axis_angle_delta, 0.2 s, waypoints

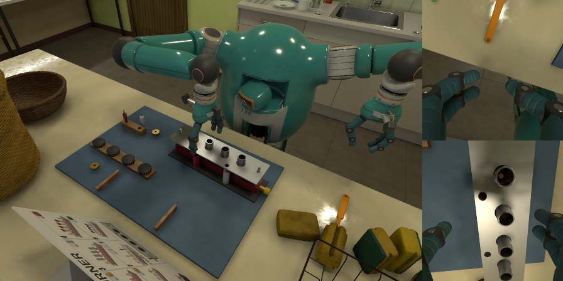R 400 -124 144, -3 1 -100, -96 29 4, 104, tips 0 -62 146, 12 60 147, -12 60 147. L 319 314 190, 0 0 -100, 3 -100 0, 32, tips 0 25 145, 12 -24 147, -12 -24 147. Base. Camera 970 66 683, -71 -21 -67, -31 95 2

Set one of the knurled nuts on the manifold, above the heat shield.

right position: 1.5 -4.0 0.6; rotation: 0.49 -0.72 -0.49 0.5; gripper: 8.0; thumb: 0.0 1.3 0.0; index: 0.0 -1.2 0.0; middle: 0.0 -1.1 0.0
left position: 0.0 0.0 0.0; gripper: 3.2; thumb: 0.0 0.0 0.0; index: 0.0 0.0 0.0; middle: 0.0 0.0 0.0
base: 0.0 0.0 -0.1
